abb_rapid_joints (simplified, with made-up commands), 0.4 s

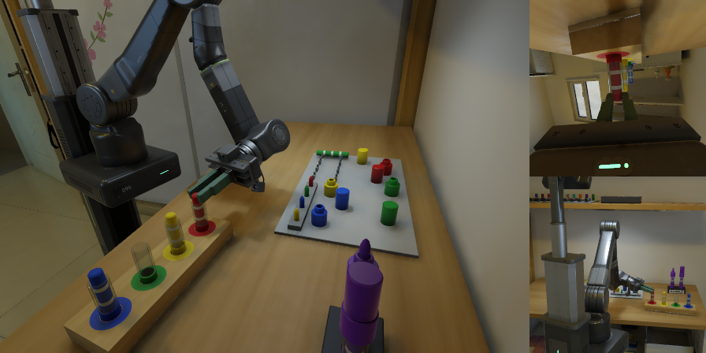R joints -15 60 95 -69 86 -23, 547 -111 111, -5 -98 -21, 100 -5 0, 16. Torso joints 404. Base. Camera 934 -409 370, -55 71 -44, 81 59 -5
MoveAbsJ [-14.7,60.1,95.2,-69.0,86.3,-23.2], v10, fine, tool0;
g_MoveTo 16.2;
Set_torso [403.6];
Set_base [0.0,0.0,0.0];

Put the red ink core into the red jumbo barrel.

MoveAbsJ [-14.7,60.1,95.2,-69.1,86.3,-23.3], v10, fine, tool0;
g_MoveTo 30.2;
Set_base [0.1,0.0,0.0];
